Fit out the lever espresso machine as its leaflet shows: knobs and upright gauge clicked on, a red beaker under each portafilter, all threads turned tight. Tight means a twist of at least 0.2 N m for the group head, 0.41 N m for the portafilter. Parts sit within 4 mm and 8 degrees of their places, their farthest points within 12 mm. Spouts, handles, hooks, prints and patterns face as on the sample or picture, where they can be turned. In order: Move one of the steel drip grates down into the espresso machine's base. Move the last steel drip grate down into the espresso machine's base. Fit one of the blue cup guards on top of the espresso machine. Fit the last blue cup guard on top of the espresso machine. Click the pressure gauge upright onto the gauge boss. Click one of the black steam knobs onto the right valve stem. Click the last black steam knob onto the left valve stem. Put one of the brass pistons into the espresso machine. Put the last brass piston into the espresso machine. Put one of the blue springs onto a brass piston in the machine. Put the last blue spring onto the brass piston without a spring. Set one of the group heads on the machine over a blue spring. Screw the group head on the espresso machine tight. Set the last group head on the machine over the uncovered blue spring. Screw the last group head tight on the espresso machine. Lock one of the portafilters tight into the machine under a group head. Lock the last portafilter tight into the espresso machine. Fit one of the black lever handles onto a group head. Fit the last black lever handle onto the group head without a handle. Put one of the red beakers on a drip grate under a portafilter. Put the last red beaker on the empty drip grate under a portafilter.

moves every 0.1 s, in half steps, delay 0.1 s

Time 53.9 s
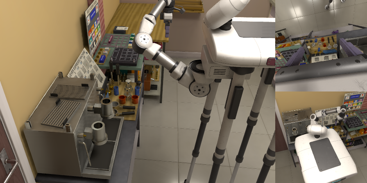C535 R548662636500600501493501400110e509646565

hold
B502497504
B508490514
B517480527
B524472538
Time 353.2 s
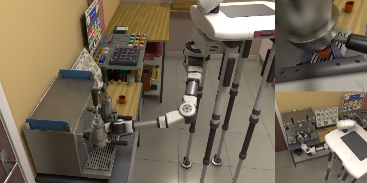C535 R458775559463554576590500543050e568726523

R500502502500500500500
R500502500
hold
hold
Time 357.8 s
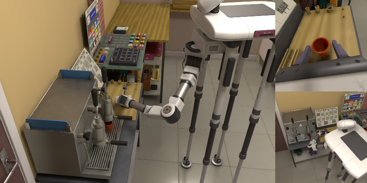C535 R475791646488553584599499515066e548739537

R500500500
R500500500500500500497
hold
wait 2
R500500500500500500497
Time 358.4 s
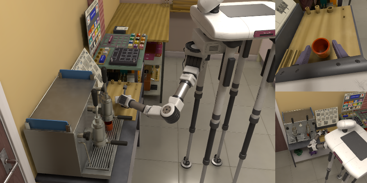C535 R475791646488553584599500515063e548739538

hold
R500500500500500500497
hold
R500500500500500500497
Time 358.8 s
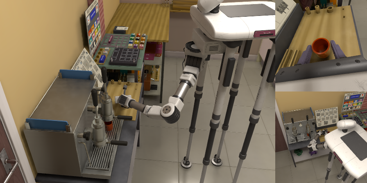C535 R475791646488553584599500515057e548739538

hold
R500500500500500500497
hold
R500500500500500500497
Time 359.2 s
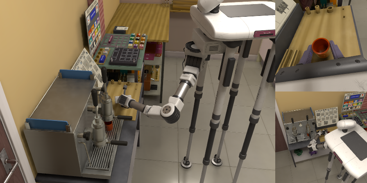C535 R475791646488553584599500515051e548739538

hold
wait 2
R502484496
R505468488498496498500
R512464463491486491500
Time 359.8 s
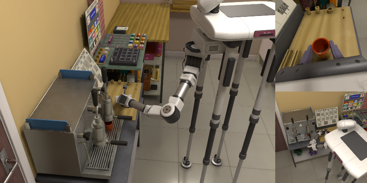C535 R475789645487553584599499515050e548738537

R524472435485474485500
R534476412479464483500
R539478398477458481500
R539478392479456481500
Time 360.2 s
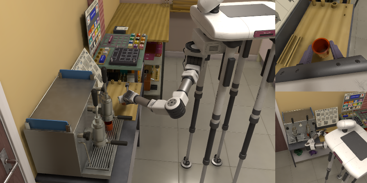C535 R481783631477565572593492536050e552720527

R539480390481454481500
R537482388481452483500
R539484388481452485500e581436479
R537484388483450487500e593460482
